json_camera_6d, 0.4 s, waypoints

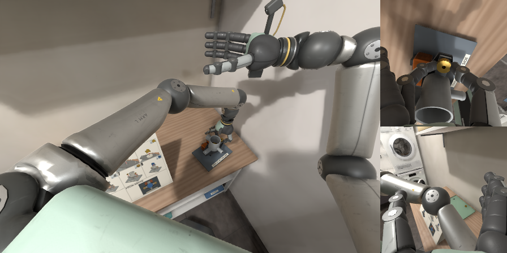R 50 -173 328, -99 -2 11, 9 -74 66, 126, tips 0 -75 145, 23 74 147, 0 74 147, -23 74 147. L 182 74 787, 0 66 75, 76 49 -43, 17, tips 0 19 144, 23 -93 137, 0 -16 146, -23 -93 137. Base. Camera 739, 0 -65 -76
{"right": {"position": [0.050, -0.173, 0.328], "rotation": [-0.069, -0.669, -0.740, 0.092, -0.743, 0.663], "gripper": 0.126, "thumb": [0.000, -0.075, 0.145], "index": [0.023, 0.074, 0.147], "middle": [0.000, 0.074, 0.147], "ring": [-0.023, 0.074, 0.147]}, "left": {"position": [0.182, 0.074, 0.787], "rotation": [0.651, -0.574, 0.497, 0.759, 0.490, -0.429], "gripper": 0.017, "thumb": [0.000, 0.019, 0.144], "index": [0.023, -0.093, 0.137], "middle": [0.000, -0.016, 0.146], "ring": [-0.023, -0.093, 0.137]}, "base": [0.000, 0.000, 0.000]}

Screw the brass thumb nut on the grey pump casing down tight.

{"right": {"position": [0.050, -0.173, 0.328], "rotation": [-0.070, -0.669, -0.740, 0.092, -0.743, 0.663], "gripper": 0.126, "thumb": [0.000, -0.075, 0.145], "index": [0.023, 0.074, 0.147], "middle": [0.000, 0.074, 0.147], "ring": [-0.023, 0.074, 0.147]}, "left": {"position": [0.182, 0.075, 0.789], "rotation": [0.833, -0.417, 0.365, 0.554, 0.629, -0.546], "gripper": 0.002, "thumb": [0.000, -0.012, 0.127], "index": [0.023, -0.082, 0.143], "middle": [0.000, 0.027, 0.115], "ring": [-0.023, -0.082, 0.143]}, "base": [0.000, 0.000, 0.000]}
